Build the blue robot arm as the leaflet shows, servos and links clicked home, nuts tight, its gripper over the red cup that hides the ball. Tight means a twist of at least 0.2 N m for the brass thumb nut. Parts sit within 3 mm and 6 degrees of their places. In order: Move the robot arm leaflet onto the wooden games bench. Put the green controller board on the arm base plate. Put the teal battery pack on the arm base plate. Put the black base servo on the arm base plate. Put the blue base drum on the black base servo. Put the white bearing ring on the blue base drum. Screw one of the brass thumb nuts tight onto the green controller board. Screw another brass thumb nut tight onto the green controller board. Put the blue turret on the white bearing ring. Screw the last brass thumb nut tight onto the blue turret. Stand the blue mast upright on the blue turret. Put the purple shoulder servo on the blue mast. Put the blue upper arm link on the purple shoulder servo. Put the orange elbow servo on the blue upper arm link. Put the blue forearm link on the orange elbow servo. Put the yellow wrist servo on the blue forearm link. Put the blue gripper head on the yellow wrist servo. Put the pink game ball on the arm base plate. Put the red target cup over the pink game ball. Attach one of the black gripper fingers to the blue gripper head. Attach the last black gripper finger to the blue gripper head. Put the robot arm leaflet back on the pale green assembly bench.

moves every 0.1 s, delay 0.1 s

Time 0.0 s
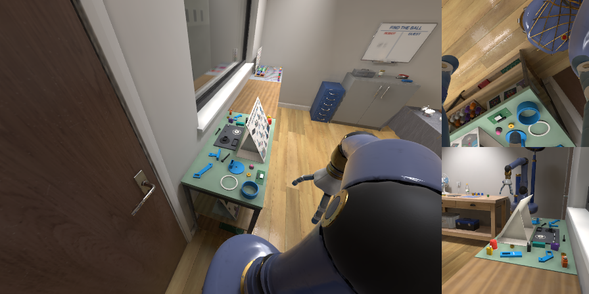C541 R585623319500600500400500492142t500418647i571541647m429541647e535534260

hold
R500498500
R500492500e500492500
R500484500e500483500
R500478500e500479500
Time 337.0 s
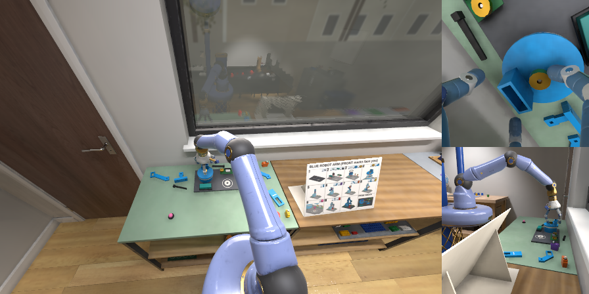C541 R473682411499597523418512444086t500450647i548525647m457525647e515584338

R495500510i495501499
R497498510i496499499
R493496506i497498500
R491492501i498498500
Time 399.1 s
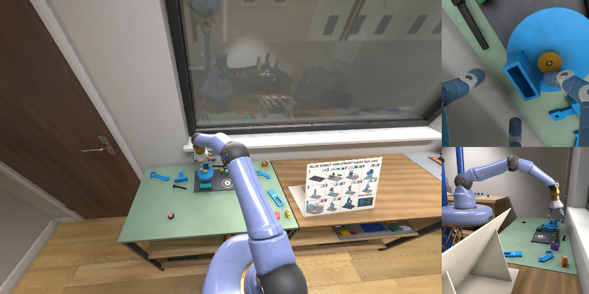C541 R469682415499597523417512445081t500450647i540522646m457525647e512589339

R494494500i503502500
Ri501504500
hold
R500499499i500503500
hold
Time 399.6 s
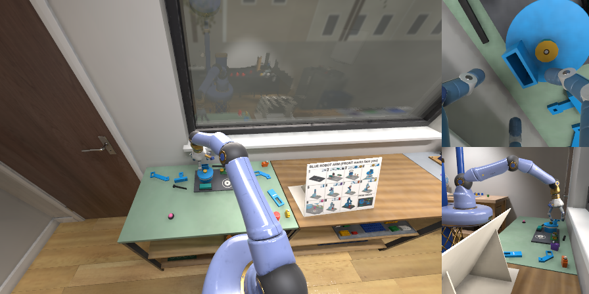C541 R467680415499597523417512445083t500450647i543524646m457525647e511589338

R500500500
R500496500
R500488500
R500487500
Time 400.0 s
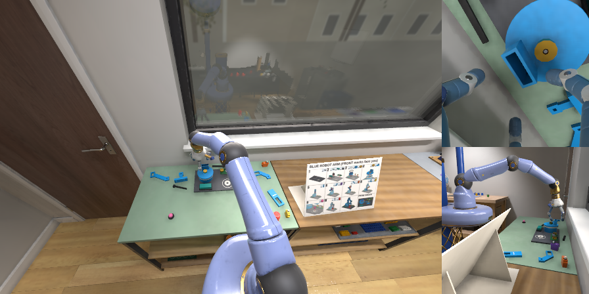C541 R467679415499597523417512445084t500450647i543525646m457525647e511588338

R500493500
hold
hold
R506499490500499500500t500506500i495497500m505497500
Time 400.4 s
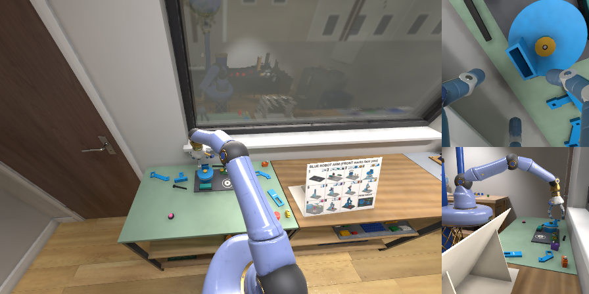C541 R467675415499597523417512445084t500450647i543525646m457525647e511587338

R512499480501497501500t500511500i490494500m510494500
R516500475502496501500t500512500i490494500m510494500
R516503475501496500500t500512500i490494500m510494500
R511505480500497500500t500512500i490494500m510494500
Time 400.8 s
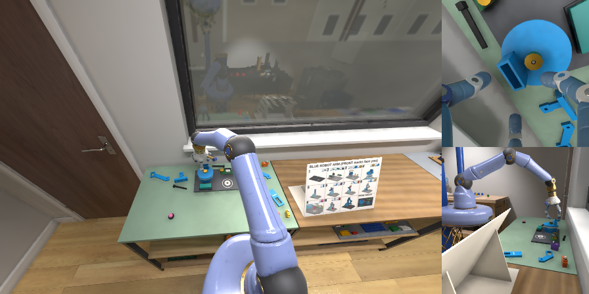C541 R471676408497597525419512442065t500460647i535521646m464520647e515578335

R508505487500498500500t500512500i490494500m511494500
R504503493t500505500i492495500m506497500
Rt500504500i496497500m505498500
Rt500503499i498498499m503498499
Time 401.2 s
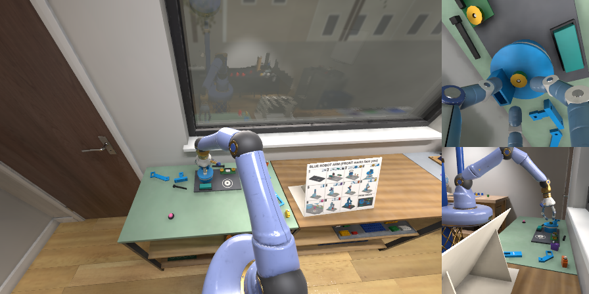C541 R475678402496597525421513439039t500473647i524514647m476514647e518572332

Rt500510496i490494495m511493495
Rt500502499i498499499m502499499
Rt500505499i493496498m507496498
Rt500496502i504503503m496503503
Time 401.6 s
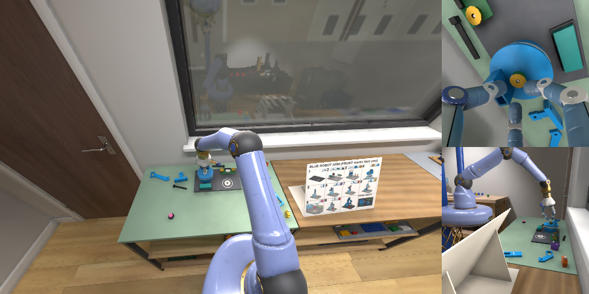C541 R475678402496597525421513439024t500480644i517510644m483510644e518572332

Rt500496502m496502502
hold
R500500500
R500506501500499500500
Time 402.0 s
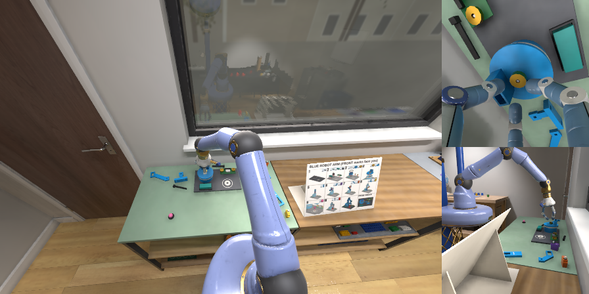C541 R475678402496597525421513439032t500476647i520512646m480512646e518572332

R501512501500498500500
R501515501500495500500
R501514501500493501500
R501511500500492501500
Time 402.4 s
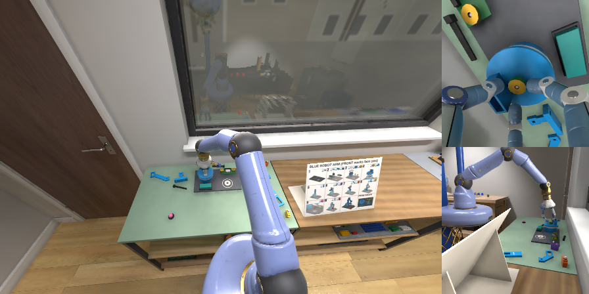C541 R475682402496597525424513436033t500476647i521512647m479512646e518575334

R501507501500492500500
R500503501500494500500
R500502501
Rt500498500
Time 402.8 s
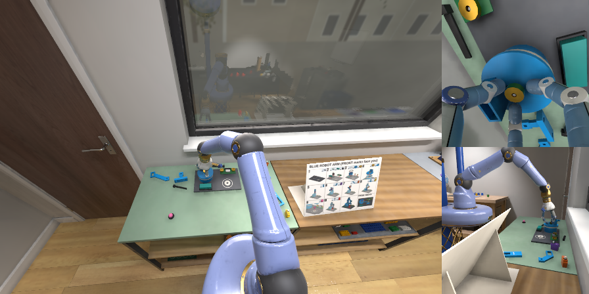C541 R475685403493597524431512429031t500477646i520513646m479512646e520577336

hold
Rt500501501i500499501m501499501
Rt500503501i497498501m504498501
Rt500504501m504498500
Rt500505500i496497500m506497499
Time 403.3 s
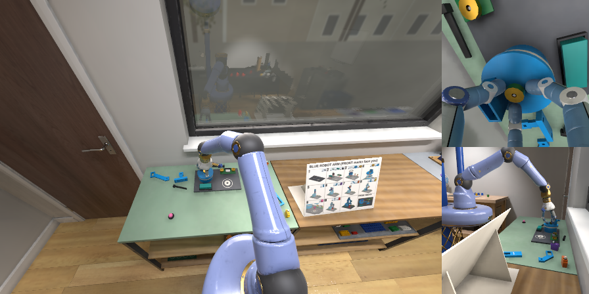C541 R475685403492597524431512428029t500478647i519512646m480511647e520577336

Rt500505500i496497500m502499499
Rt500501500i496497500
Rt500508496i491495495m511494495
Rt500517491i481489487m522487487
Rt500525485i472483478m531482478
Rm529483479
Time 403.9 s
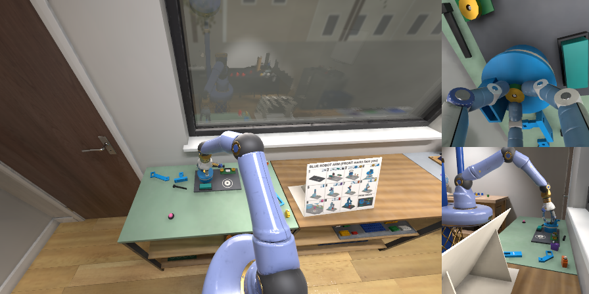C541 R475685403492597524431512428019t500483646i514509646m484510646e521577336

Rt500523486i473484480m528483480
R500501500500501500500t500523487m527483481
R501503501500505499500t500516491m524486483
R500503500499509499500
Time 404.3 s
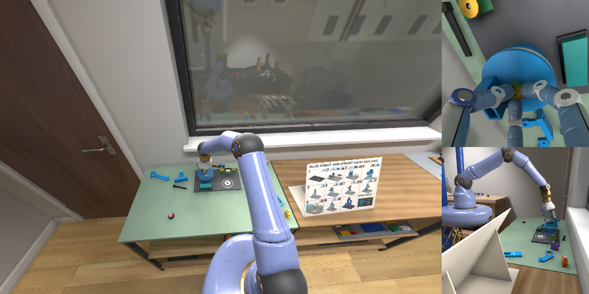C541 R475685403492597525430512429011t500489643i513509645m488507644e520577335

R500503500499512500500
R501503500499513500500
R501504500499513499500
R501504500499512499500
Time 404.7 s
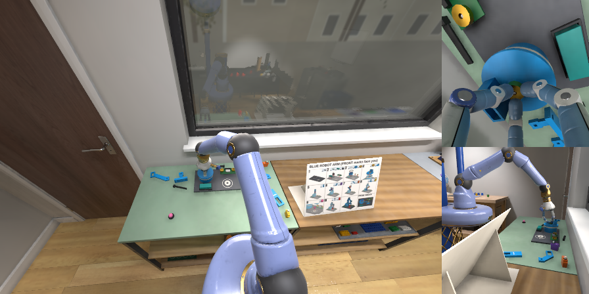C541 R475685403496597525419512442011t500488644i514508645m488507644e517576334

R501504500499508500500
R502504500499504500500
hold
hold
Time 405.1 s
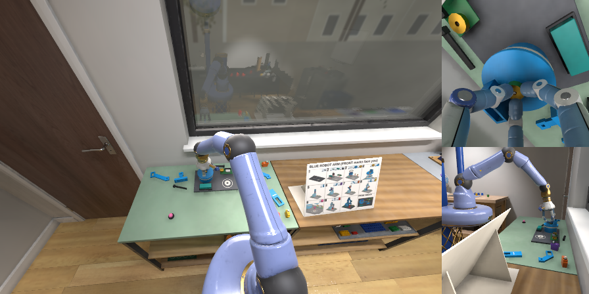C541 R474685403499597526414512450012t500488644i514508645m488507644e514576334

R502504500499505500500
R501504500499509500500
R501504500499508499500
Rt500518489m524485482
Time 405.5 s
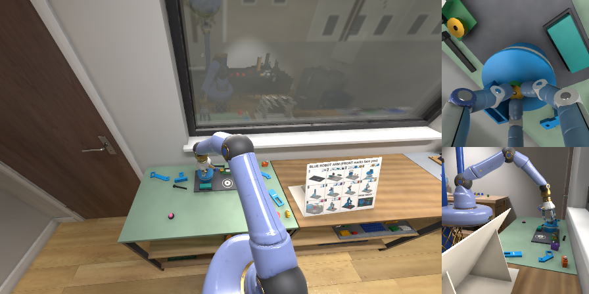C541 R474685403501597526411512456012t500488644i514508645m489508644e513576333

hold
hold
R500500500500500500500
hold
hold
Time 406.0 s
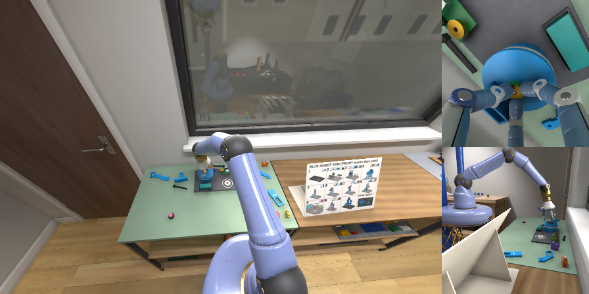C541 R474685403501596527411513457012t500488644i514508645m489507644e512576333

hold
R502502501498496500500t500517490i475486482m522486483
R503503500498491500500t500507495i485491490m513492491
R503504500499488500500t500494501i500500499m498501500
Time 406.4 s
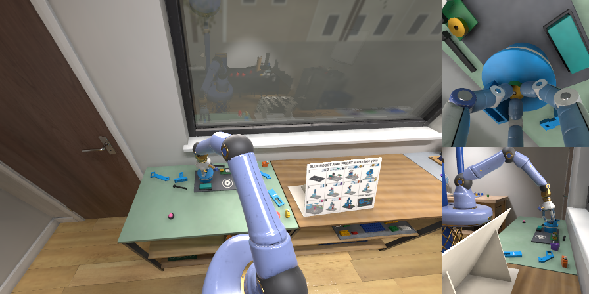C541 R474685403500597526413513453012t500488644i514508645m488507644e512576333

R502504501499488500500t500488502i508504501m491505502
R502503501499491500500t500486504i509505502m490507503
R502503501499494500500t500485504i509504502m490507503
Ri504502501m496503501
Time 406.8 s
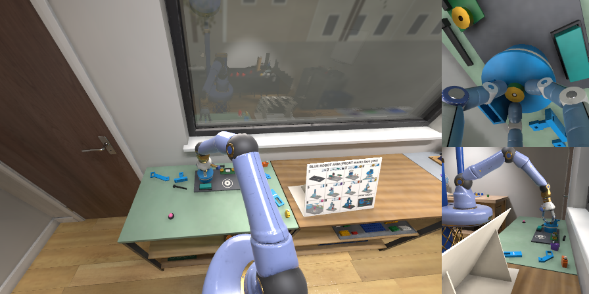C541 R475685402497597525421513440030t500476646i519511646m480512646e516577334

Rt500499500m499500500
Rt500501500i502500501m502499500
Rt500506498i496497498m507496497
R500501500500499500500t500511496i490493495m513492494
R500500500501496500500t500516494i483489491m519489490
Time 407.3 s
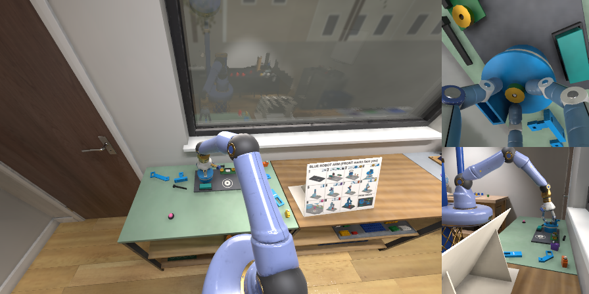C541 R475685403496597524422512439031t500474646i519511645m480512646e517577335

R501499500501493500500t500511496i486492494m514492493
R500500500500502500500t500494503i507505504m494504503
R500500500499505500500t500492504i508505504m493505504
Rt500492503i509506503m493505503
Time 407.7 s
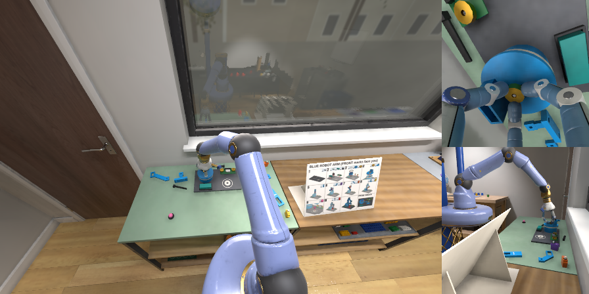C541 R475686402495597525424512437021t500481645i515509645m484509645e517577335

Rt500497501i507504502m497502501
Rt500501499m500500499
R500502500500498500500t500506499i500499501m505497499
R500502500501490500500i498498501
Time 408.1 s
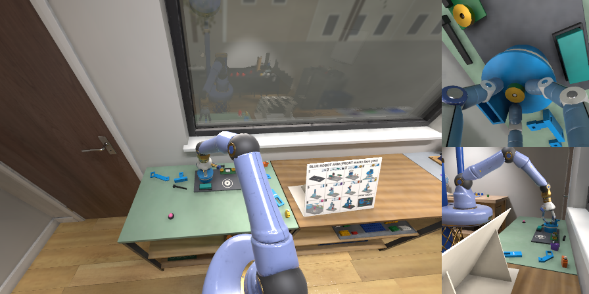C541 R475685403496597524423512438033t500475647i519512646m478513647e517577335

R501502500501486501500t500505500i497498501m504498500
R501502500500491501500t500504500i497498501m504498500
Rt500499500i497498500m502499500
R499502501500499500500i497498500m500500499
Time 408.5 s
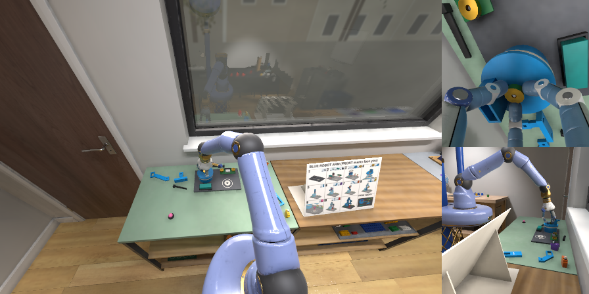C541 R475686402492597524432512428023t500481647i516509646m482511647e520577336

Rt500506498i494497497m508495496
Rt500516493i484491490m520489489
Rt500524488i474485482m529484481
Rt500523487i473485480m530483479
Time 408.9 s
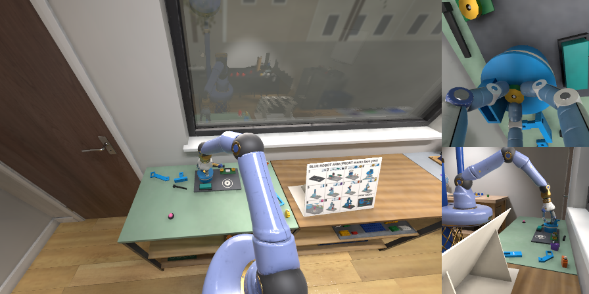C541 R475686403492597524432513428018t500483646i513507645m483510646e521577336

hold
R499501500500501500500
R499500500500506500500m529482479
R498500500500511500500
R498500500500513500500
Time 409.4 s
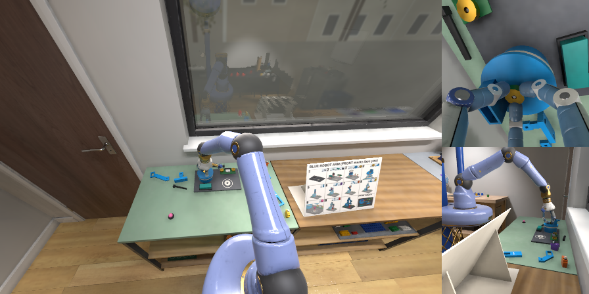C541 R475686402494597524428512432018t500484646i513506645m484510646e520577335

R499500500500513500500
R499501500500513500500i472489481m527481480
R499501500500512500500
Ri471491481m525478480
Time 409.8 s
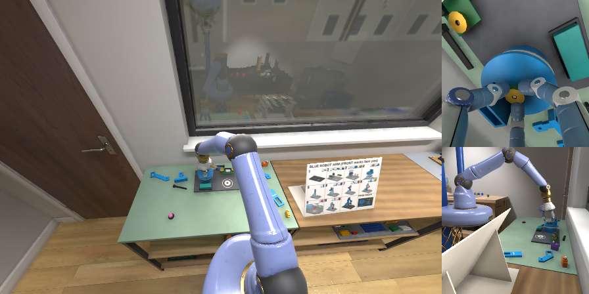C541 R475686403498597525416512447018t500484646i515504645m486512645e515577334

hold
Ri470493481m524477481
hold
R499500500500502500500i469494481m523476481
R499500500500507500500
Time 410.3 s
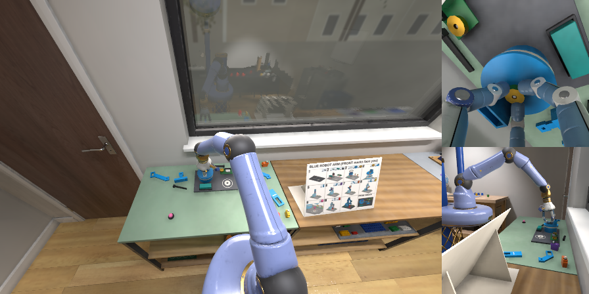C541 R475686402499597525414512450017t500483646i515504645m486512645e514577334

R499501500500509500500
hold
Ri468495481m523475481
hold
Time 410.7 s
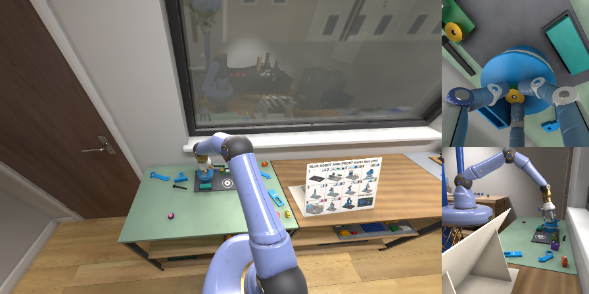C541 R475686402501597525411512457018t500483646i515504645m486512646e512577333

Ri468496481m522474480
hold
R500500500500500500500
Rt501523487i468497482m522473480
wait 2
R500500500500500500500t501523487i468498482
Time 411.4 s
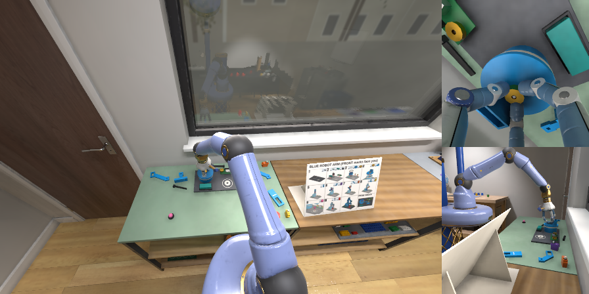C541 R475686402501597525411512456018t500483646i514505645m485511646e512577333

hold
hold
Rt501523486i468498481m522472479
Rt501520489i473494484m523478482
R500500500501498500500t500509496i488499495m510491495
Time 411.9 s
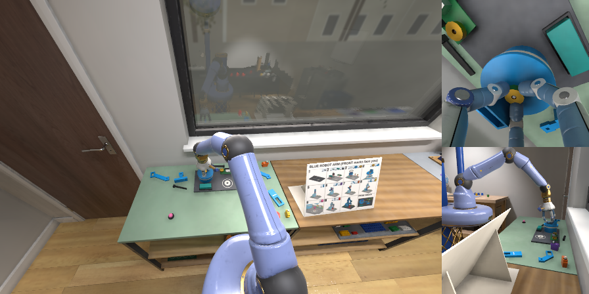C541 R475686402501597525411512455018t500483646i514505645m485511646e513577333

R500500501501494500500t500499500i500501500m500500501
R500500501500490500500t500499500i501501500m499500500
R500501501500488500500t500499500i501501500m498500500
R500501500500491500500t500499499m498501499
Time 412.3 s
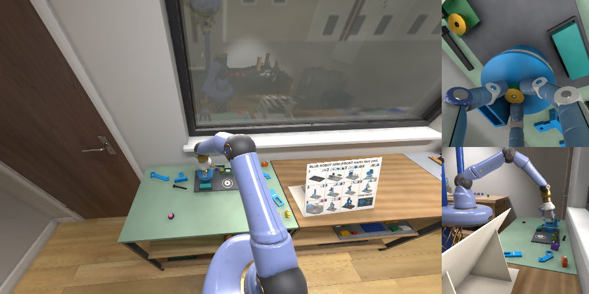C541 R475686402498597525417513445022t500481646i516506645m483512647e514577334

R500501500500494501500t500496499i504502500m496502499
Rt500495500i506505501m496501500
R501500500500499500500t500495501i507507502
Rt500498501i507508503
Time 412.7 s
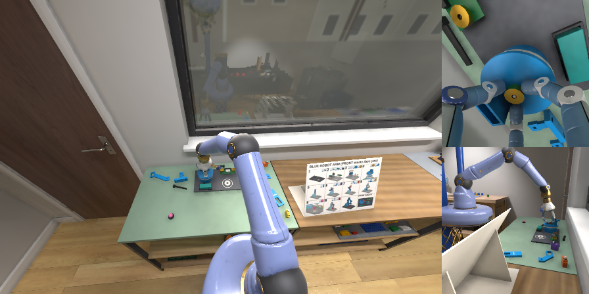C541 R475686402496597525422512439029t500476646i518508644m480513646e517577334

Ri507508503
Rt500501500i505505502m500499500
R500501500500497500500t500503499i500501501m503497499
R500500500500493500500t500506498i495497499m508495497
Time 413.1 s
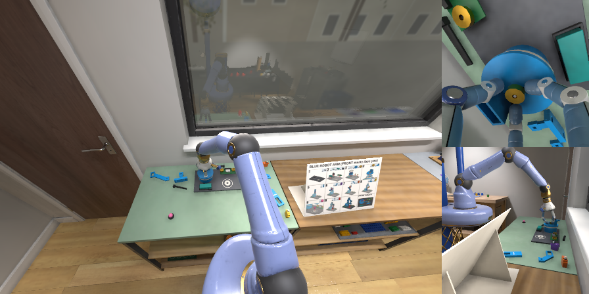C541 R475686403496597525422512438031t500476647i519511645m479513646e517577334

R500501500500492500500t500500501i502501502m500500501
R500501500500493500500t500498501i503502502
R501500500500495500500m496502502
R500501501t500497500i505503502m498501500
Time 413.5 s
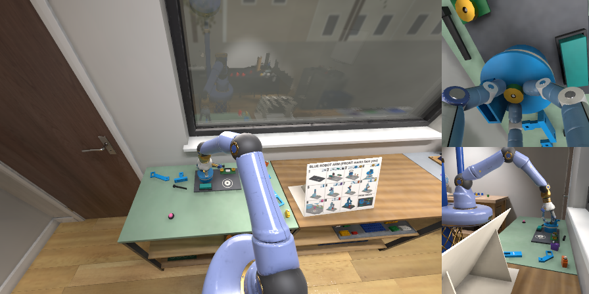C541 R475686402493597524429512431027t500478646i517510645m480511647e519577335

R500501501t500497501i506503502
Rt500496501
Rt500499501i504502502m502499500
R500501501500499500500t500504501i499500502m504498500
R500501501500498500500t500504500
Rt500505500i498498501m504498500
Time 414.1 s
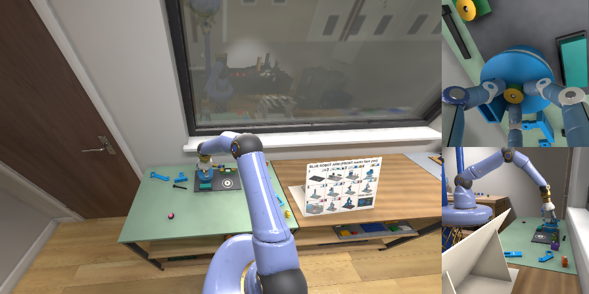C541 R475686402493597524430512430027t500478647i517510645m480511647e520577335

Rt500501500i497498501m501500500
Ri497498501
Rt500504498i498498499m505497498
Rt500514493i487492492m517490491
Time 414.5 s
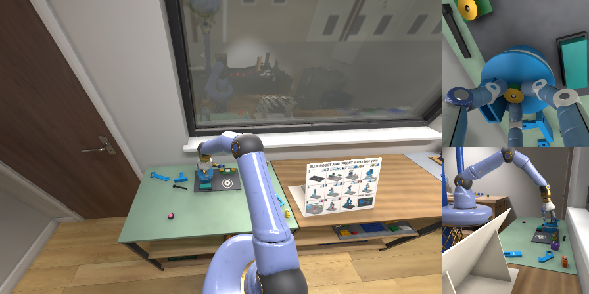C541 R475685402493597524431512429022t500480647i514508647m482511647e520577336

Rt500523488i477487483m527484483
Rt500525486i473485480m530482479
hold
hold
R499500500500505500500
